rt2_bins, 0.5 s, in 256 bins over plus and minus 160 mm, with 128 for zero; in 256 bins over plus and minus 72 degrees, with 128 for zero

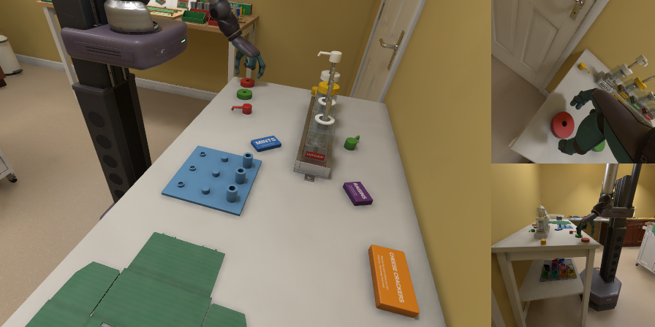R 322 293 911, 0 0 -100, 100 4 0, 71, tips 15 4 124, 24 89 125, 7 90 125, -10 40 66, -22 39 59. Base. Camera 582 -708 1289, -18 76 -63, 96 28 7

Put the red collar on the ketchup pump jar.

0 128 128 105 128 128 128 67 128 128 128 128 128 128 128 128 128 128 128 128 128 128 128 128 128 128
